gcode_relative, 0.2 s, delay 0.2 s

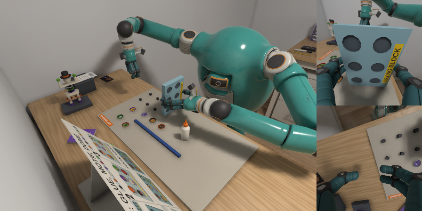R 423 -322 118, -1 0 -100, 24 97 0, 42, tips 0 -30 130, 12 29 130, -12 29 131. L 397 -42 102, 0 -98 -21, -100 0 1, 106, tips 0 62 146, 12 -61 147, -12 -61 147. Base. Camera 880 442 557, -51 -63 -59, -75 66 -5

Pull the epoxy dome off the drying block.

T1 G91 G1 X0.0 Y0.0 Z0.0 A0.0 B0.0 C0.0 S42.3
T2 G91 G1 X0.8 Y0.4 Z10.9 A10.3 B-0.1 C-0.6 S90.9
